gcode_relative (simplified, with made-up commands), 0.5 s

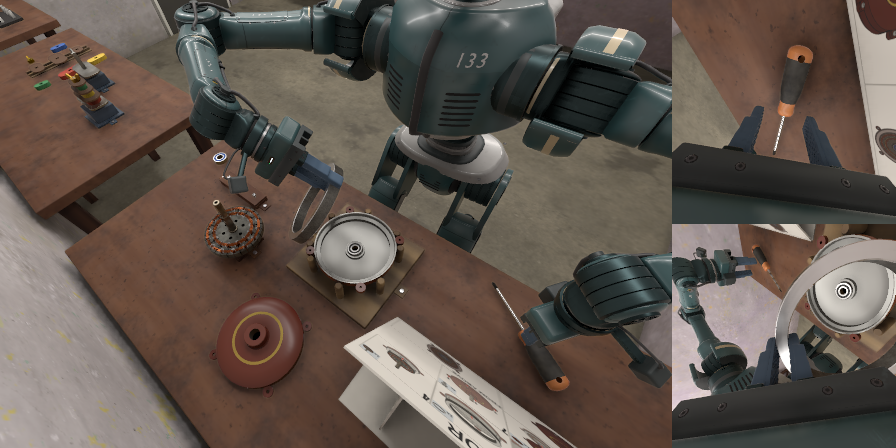R 355 -37 231, -35 73 -58, 25 -52 -81, 14. L 300 362 76, -11 6 -99, 81 -58 -12, 50. Base. Camera 604 220 623, -39 -41 -82, -64 77 -8

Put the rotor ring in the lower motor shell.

T1 G91 G1 X-0.2 Y34.5 Z-14.3 A-0.1 B-0.2 C3.5 S0.3
